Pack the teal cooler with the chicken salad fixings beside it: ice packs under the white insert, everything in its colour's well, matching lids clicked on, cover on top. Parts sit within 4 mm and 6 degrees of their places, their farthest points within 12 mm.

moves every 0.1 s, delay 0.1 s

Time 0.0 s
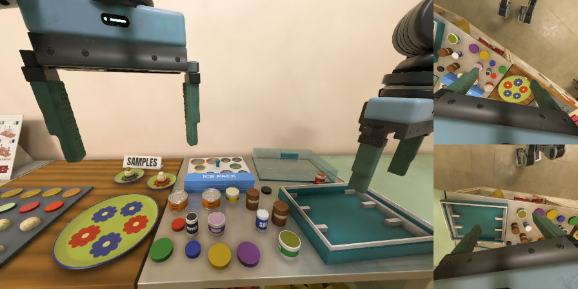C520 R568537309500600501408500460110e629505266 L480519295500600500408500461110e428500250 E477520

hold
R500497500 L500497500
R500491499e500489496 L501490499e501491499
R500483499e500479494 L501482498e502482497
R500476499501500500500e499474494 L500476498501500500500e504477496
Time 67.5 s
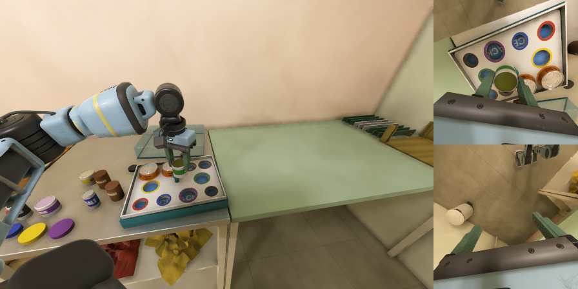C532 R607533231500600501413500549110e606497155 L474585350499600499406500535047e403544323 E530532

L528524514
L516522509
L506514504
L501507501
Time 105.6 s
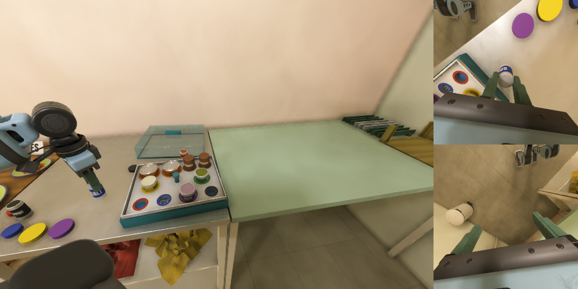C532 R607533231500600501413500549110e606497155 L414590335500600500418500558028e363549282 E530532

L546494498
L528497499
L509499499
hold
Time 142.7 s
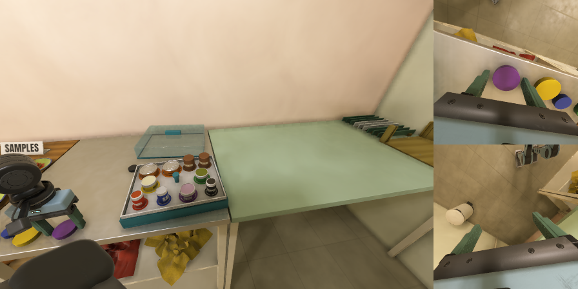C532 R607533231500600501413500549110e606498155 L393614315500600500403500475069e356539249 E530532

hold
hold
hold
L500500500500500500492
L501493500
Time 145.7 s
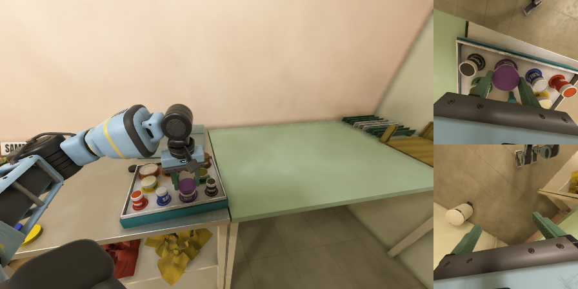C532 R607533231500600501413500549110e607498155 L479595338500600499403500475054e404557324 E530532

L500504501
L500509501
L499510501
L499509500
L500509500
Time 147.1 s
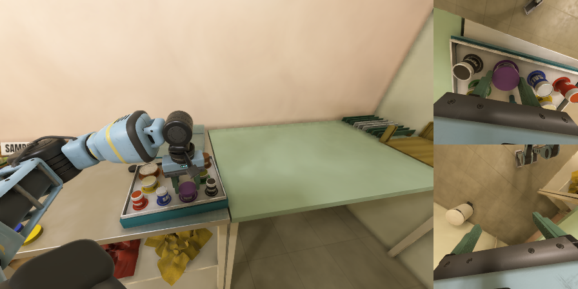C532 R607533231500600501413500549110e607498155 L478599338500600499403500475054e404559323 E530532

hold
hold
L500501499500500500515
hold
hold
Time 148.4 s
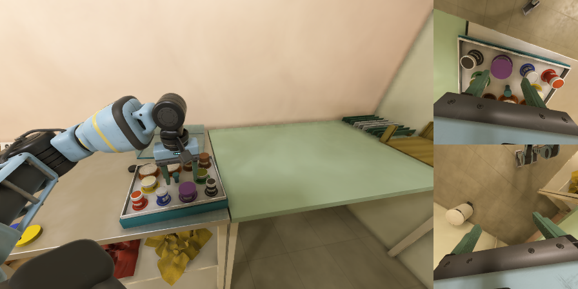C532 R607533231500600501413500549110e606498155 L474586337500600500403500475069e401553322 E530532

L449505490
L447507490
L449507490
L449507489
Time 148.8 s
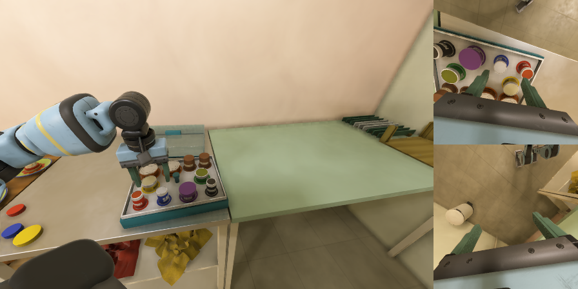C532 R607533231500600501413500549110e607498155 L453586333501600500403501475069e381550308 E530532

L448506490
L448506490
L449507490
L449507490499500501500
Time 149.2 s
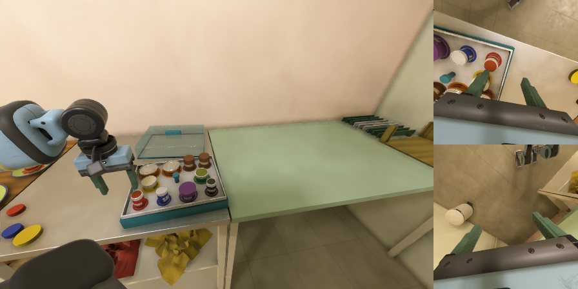C532 R607533231500600501413500549110e607498155 L427590328501600500403501475069e363545281 E530532

L449506490
L449507490e488493453
L448507490e491496454
L448506490e495496459
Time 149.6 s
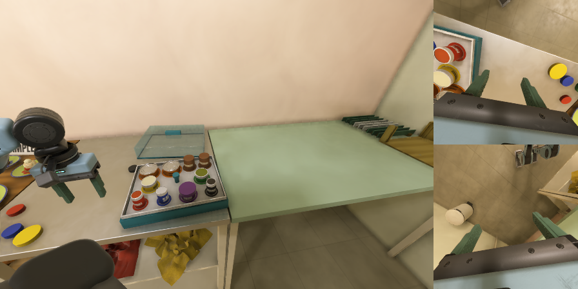C532 R607533231500600501413500549110e607498155 L408592324500600499403500475069e358541265 E530532

L449506491e497497463
L449506490e499498466
L449507490e500498470
L449507490e501499474
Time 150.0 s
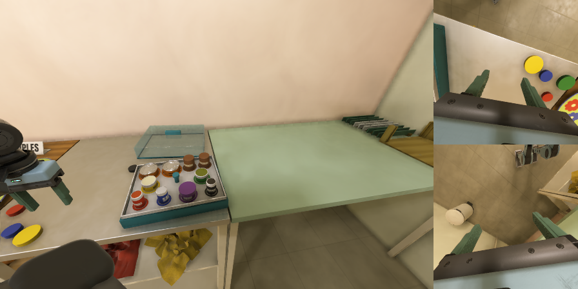C532 R607533231500600501413500549110e607498155 L385595320500600499403500475069e356540248 E530532

L448507490e501501478
L448507490
L450508491
L450510491
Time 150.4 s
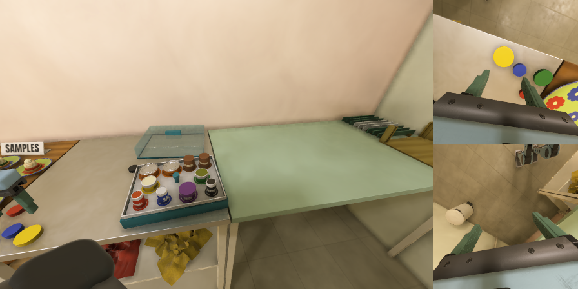C532 R607533231500600501413500549110e607498155 L362598316500600500403500475069e357541239 E530532

L451512491500500500500e500507496
L455515491
L467516493
L481515496
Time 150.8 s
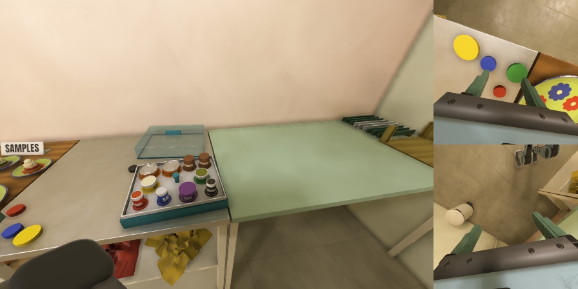C532 R607533231500600501413500549110e607498155 L341604312501600500403501475069e357543236 E530532

L492509499
hold
L500500500
hold
hold
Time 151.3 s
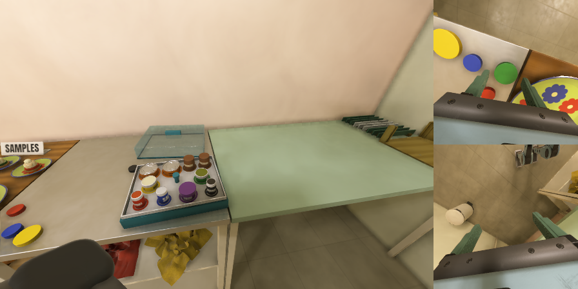C532 R607533231500600501413500549110e607498155 L336608310500600500403500475069e357544237 E530532

L500508501
L500515501
L500516501
L500512500
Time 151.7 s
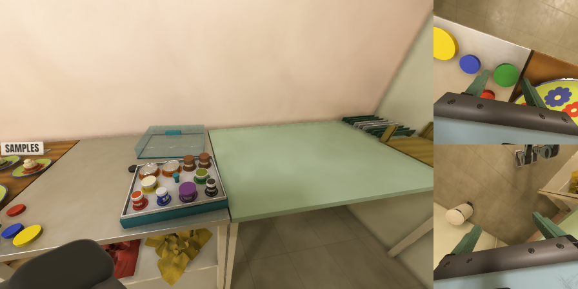C532 R607533231500600501413500549110e607498155 L336612311500600499403500475069e357544237 E530532

L500506500
hold
hold
L500500500500500500478
hold
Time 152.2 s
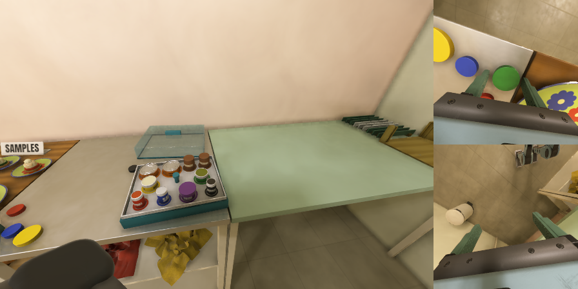C532 R607533231500600501413500549110e607498155 L336614311500600500403500475069e357545237 E530532

hold
hold
L500498500
L503490501500500500492
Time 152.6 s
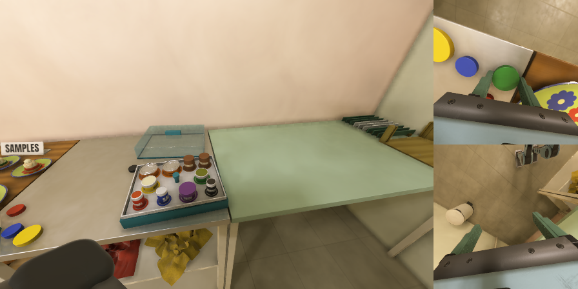C532 R607533231500600501413500549110e607498155 L336614311500600500403500475054e357545237 E530532

L510480503
L525476507e501493498
L538476511e500496503
L546481514
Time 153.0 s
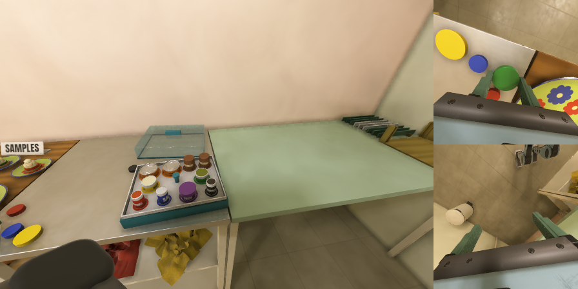C532 R607533231500600501413500549110e607498155 L341607312500600500403500475054e357543237 E530532

L549486516
L550490516
L550492515
L551493515e499502523
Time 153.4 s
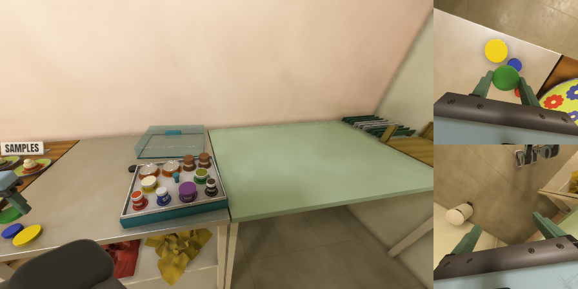C532 R607533231500600501413500549110e607498155 L365600319500600499403500475054e356540244 E530532

L552493516e499504527
L551494516e500504530
L551494516e502502534
L551494516500500500500e504504538
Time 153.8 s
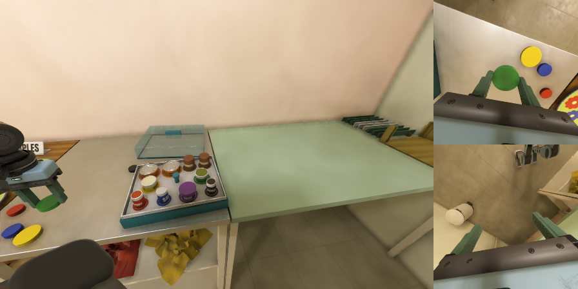C532 R607533231500600501413500549110e607498155 L387597326500600500403500475054e357542257 E530532

L550494516e506506540
L551494516e509507543
L551494516e513509546
L551494516
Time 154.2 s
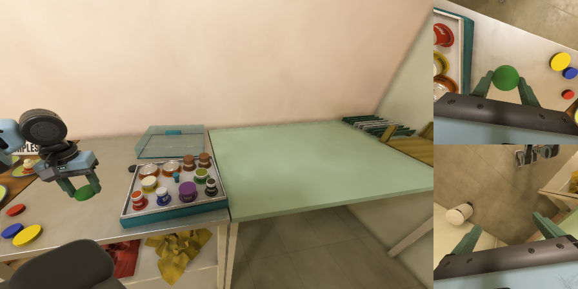C532 R607533231500600501413500549110e607498155 L407594332500600500403500475054e359544271 E530532

L551494516
L551494516
L551494516
L551494515
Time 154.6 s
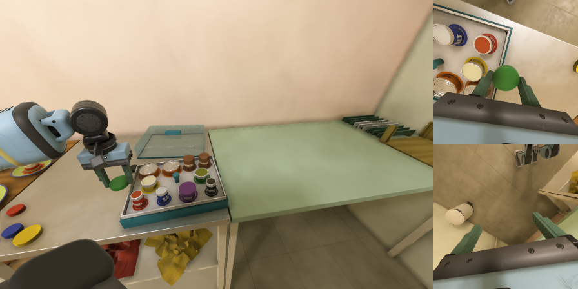C532 R607533231500600501413500549110e607498155 L429592339500600499403500475054e368548292 E530532

L551494516
L551494516
L551494516
L551495516e544500532
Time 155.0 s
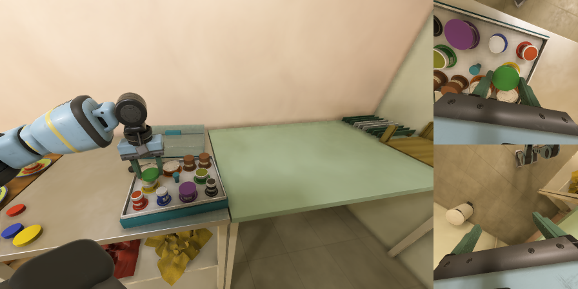C532 R607533231500600501413500549110e607498155 L451589346500600499403499475054e385551311 E530532

L551497516e545500528
L552500516e547503525
L550505515e547504521
L542511513e537504514
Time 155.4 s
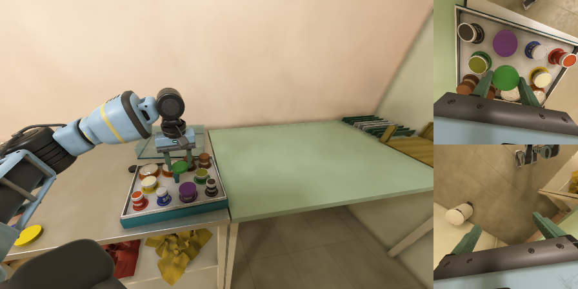C532 R607533231500600501413500549110e607498155 L474588353500600499403499475054e405552324 E530532

L531516510
L517515505
L506509502
L501504500
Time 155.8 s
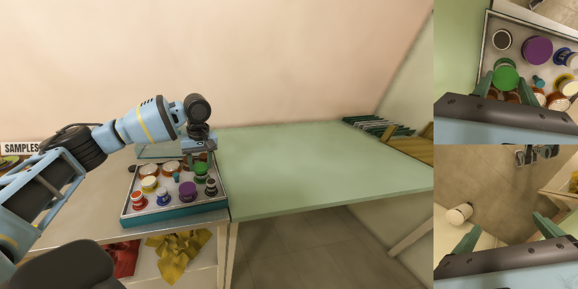C532 R607533231500600501413500549110e606498155 L488593357499600499403499475054e418554329 E530532

hold
hold
hold
hold
L500505500
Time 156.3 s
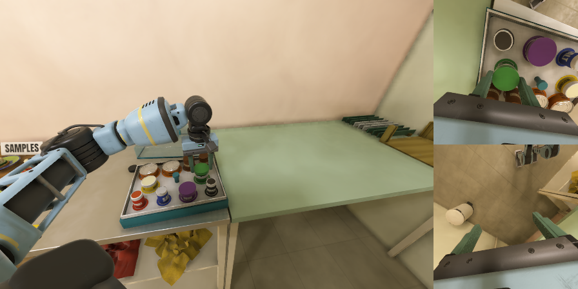C532 R607533231500600501413500549110e607498155 L488595357500600499403500475054e418555329 E530532

L500509500
L499510500
L499508501
L500509501
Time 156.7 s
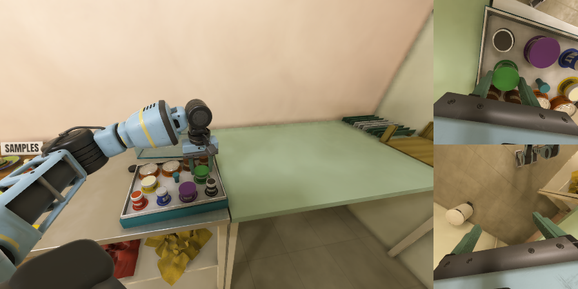C532 R607533231500600501413500549110e607498155 L488598357500600499403500475054e417556329 E530532

L500510500
L500512500
L500515500500500500500
hold
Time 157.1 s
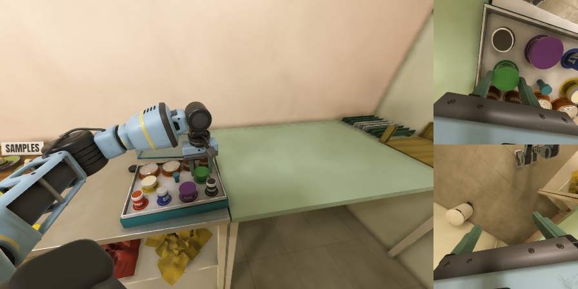C532 R607533231500600501413500549110e607498156 L488599358500600500403500475054e417557329 E530532

hold
L500508500
L500503500
L500502500
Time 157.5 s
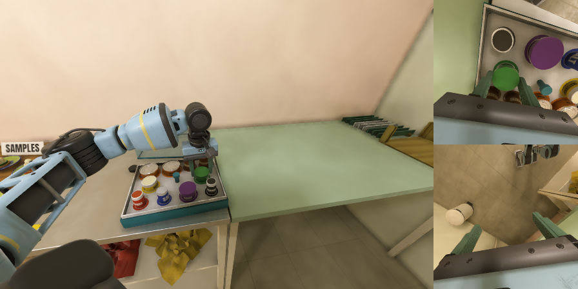C532 R607533231500600501413500549110e607498155 L488599357500600500403500475054e417557329 E530532

hold
hold
L500500500
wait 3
L500500500500500500516
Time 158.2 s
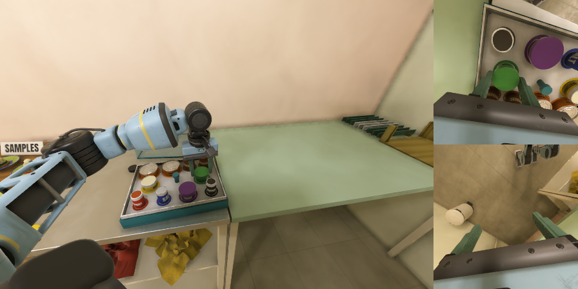C532 R607533231500600501413500549110e607498155 L488599357500600500403500475054e417557328 E530532

hold
hold
hold
L500496500
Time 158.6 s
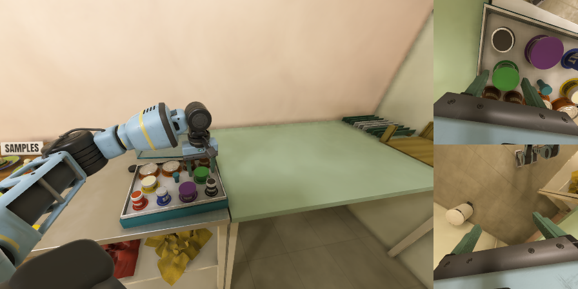C532 R607533231500600501413500549110e607498155 L488599357500600500403500475070e417557328 E530532

L499486500
L494478497
L480475492500499500500
L466479487500498500500
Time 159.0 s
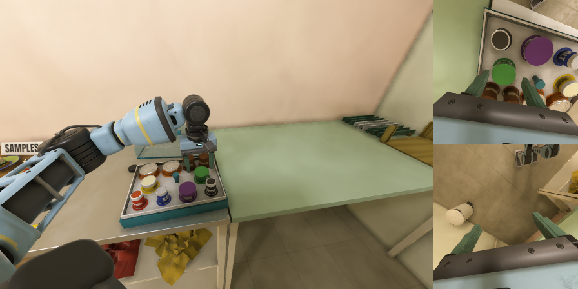C532 R607533231500600501413500549110e606498155 L486592356500600500403500475070e416555328 E530532

L456492482500497500500
L452503480499496500500
L450507480499495501500
L451506481500495501500
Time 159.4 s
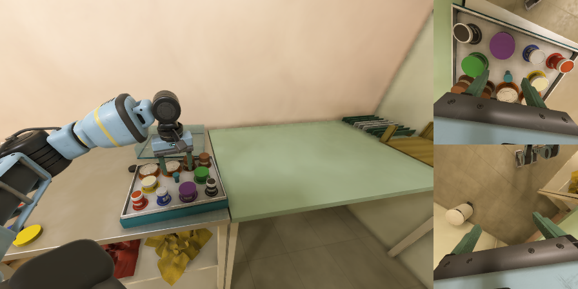C532 R607533231500600501413500549110e607498155 L467590349500600500405500470070e400554322 E530532

L451506481500496500500
L450506480499496500500
L451506480499495500500
L451506480500495500500
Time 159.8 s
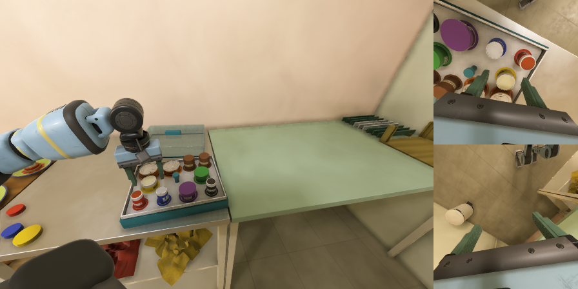C532 R607533231500600501413500549110e607498155 L445592340500600500407500464070e380552307 E530532

L450506480500496500500
L450506480500496501500e471486450
L451506480499495501500e476489450
L452506480499495500500e480489448
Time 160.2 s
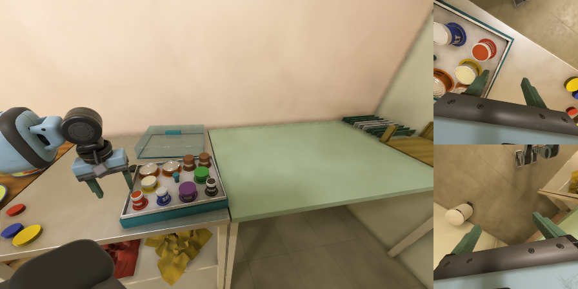C532 R607533231500600501413500549110e607498155 L423595331500600500410500457070e365545285 E530532

L451506481500496500500e484489447
L450506480500496500500e489490448
L451506480500495500500e493491450
L451507481500495500500e496492452
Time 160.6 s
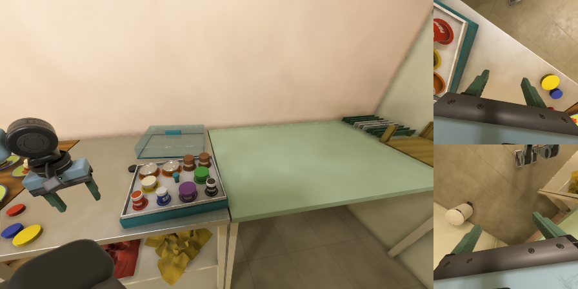C532 R607533231500600501413500549110e607498155 L399598322500600500413500450070e357540257 E530532

L450508481500495500500e499494456
L452510481500496500500e501497461
L453513481499497501500e502499466
L460515484499498501500
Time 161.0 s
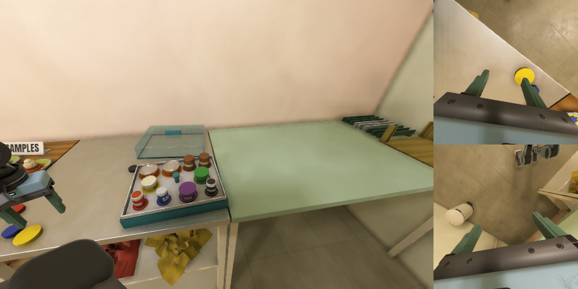C532 R607533231500600501413500549110e607498155 L381602314501600500416501446070e357538243 E530532

L472516489
L484513494
L494507498
hold
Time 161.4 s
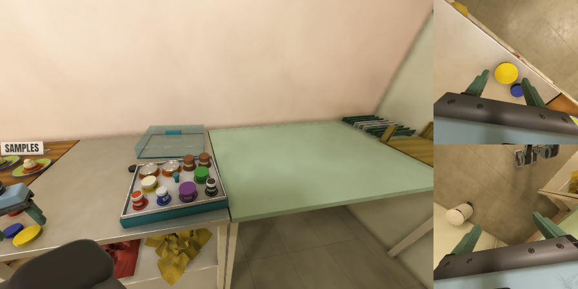C532 R607533231500600501413500549110e607498155 L370608310500600499417500445070e358538235 E530532

hold
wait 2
L500507500
L500515500501500500500
L500516500
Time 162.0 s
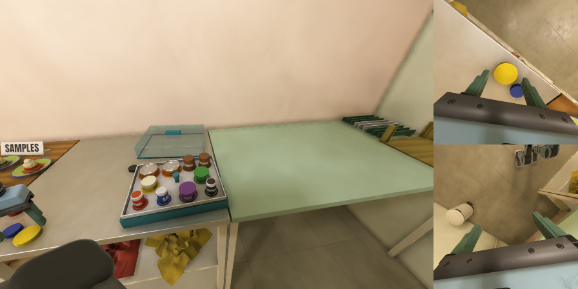C532 R607533231500600501413500549110e606498155 L370610310500600500417500445070e357539236 E530532

L501512500
L500506500
hold
L500500500
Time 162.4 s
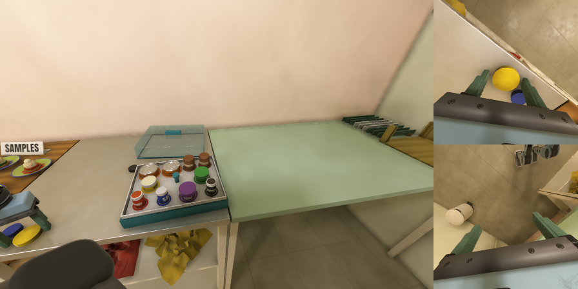C532 R607533231500600501413500549110e607498155 L370614310500600500417500445070e357539236 E530532

hold
L500500500500500500477
hold
hold
hold
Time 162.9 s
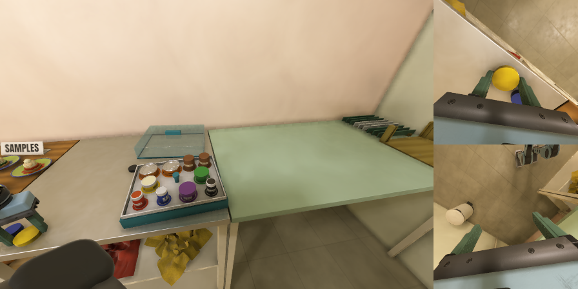C532 R607533231500600501413500549110e607498155 L370614310500600500417500445054e357539236 E530532

L501499501
L508493504500500500492e499503503
L517487508
L530483515
L540483520
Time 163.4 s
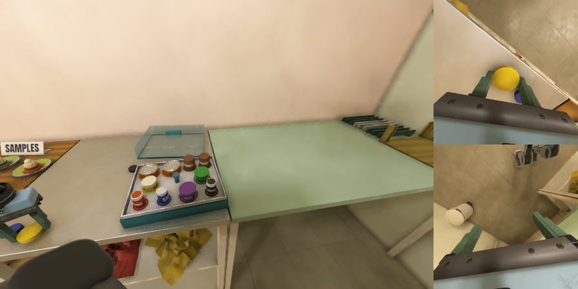C532 R607533231500600501413500549110e607498155 L373611312500600501417500444054e357540238 E530532

L546484523e498505537
L548485524
L548485524
L546485523
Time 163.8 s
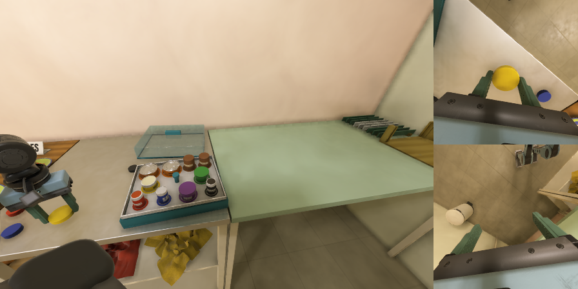C532 R607533231500600501413500549110e607498155 L395603323500600500417500444054e357541258 E530532

L547486523
L548486523
L548487524
L547488524
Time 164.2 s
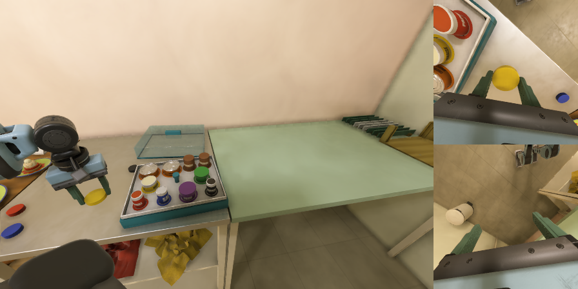C532 R607533231500600501413500549110e607498155 L413597331500600500417500445054e360543275 E530532

L548489524
L547491523
L543497521
L535502518
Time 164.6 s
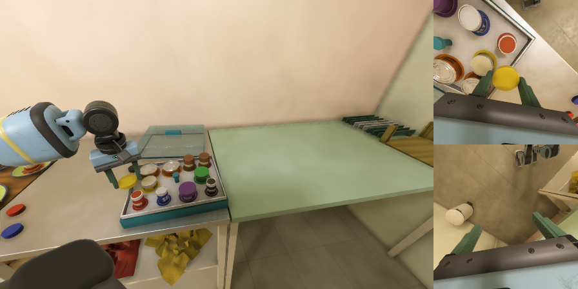C532 R607533231500600501413500549110e607498155 L434593342500600500417500445054e372549297 E530532

L521505511e515502518
L508505504
L501503501500500499500
hold
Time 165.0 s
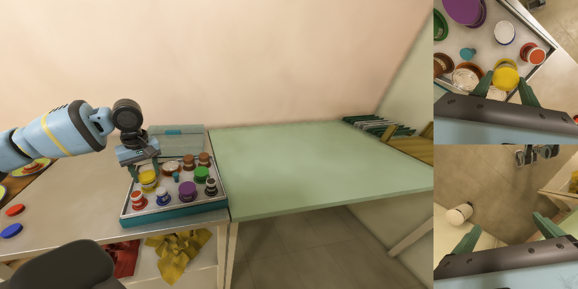C532 R607533231500600501413500549110e606497155 L444594347500600500417500445054e379550306 E530532

hold
hold
hold
L500504499
L500509500
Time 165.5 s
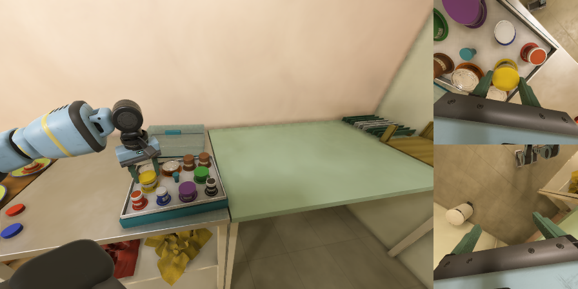C532 R607533231500600501413500549110e606497155 L444594347500600500417500445054e379550306 E530532

L500510500
L500508500
L500508500
L500510500
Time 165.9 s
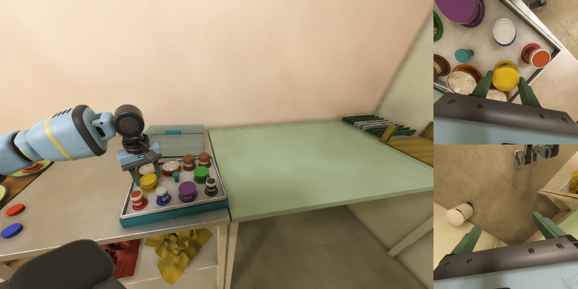C532 R607533231500600501413500549110e606497155 L444598347500600499417500445054e379551306 E530532

L500512500
L500514500
hold
L500513500
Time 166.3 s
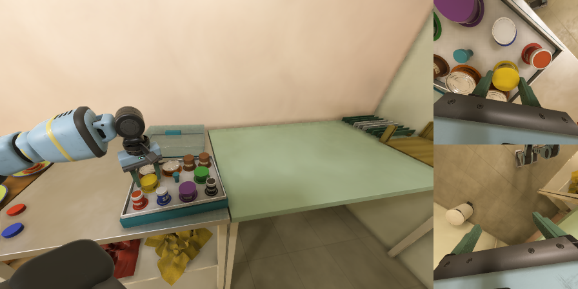C532 R607533231500600501413500549110e606498156 L444599347500600500417501444054e379551306 E530532

L500508500
L500503500
L500502500
hold
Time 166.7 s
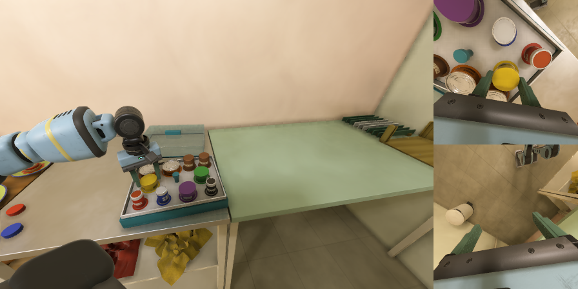C532 R607533231500600501413500549110e606498155 L444599347500600500417500444054e379551306 E530532

hold
L500500500500500500500
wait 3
L500500500500500500515
hold
